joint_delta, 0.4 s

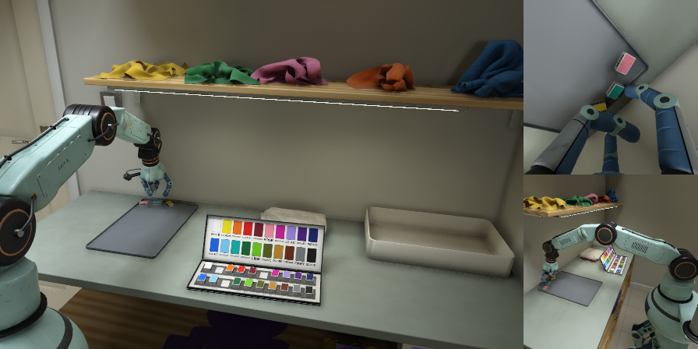R joints -5 62 48 2 49 -8, 726 75 870, 24 5 -97, 95 20 25, 45, tips 0 28 102, 28 16 147, -27 16 147. Torso joints 289. Base. Camera -494 -592 1476, 91 20 -36, 22 -98 2

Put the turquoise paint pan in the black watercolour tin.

R496520471496502509501t500500500i500500499m500500500 B500500500
